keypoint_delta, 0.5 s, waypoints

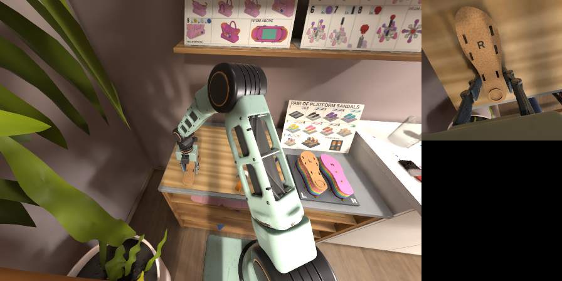R -112 682 438, 0 100 0, 99 0 -11, 56. Base. Camera 715, 0 72 70, 100 0 0

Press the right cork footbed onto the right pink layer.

R518477499510500498490500500 B500500500
